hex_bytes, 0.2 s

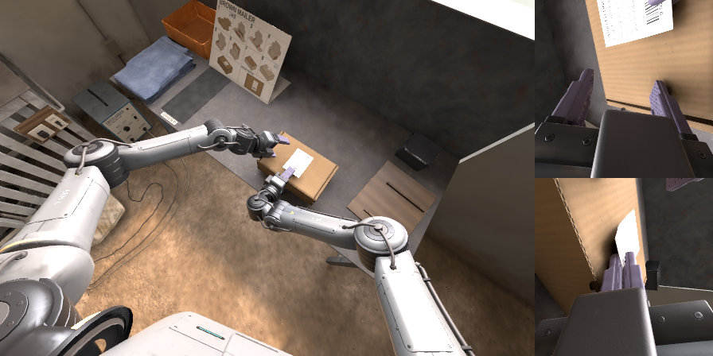R 88 725 308, 57 34 75, 20 -94 27, 5. L 46 703 401, 64 71 30, -64 70 -30, 70. Base. Camera 1625, 0 93 36, 100 0 0

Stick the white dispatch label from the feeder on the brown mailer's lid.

7FE7FD805800800800DBC8008008008008008003E3800800800
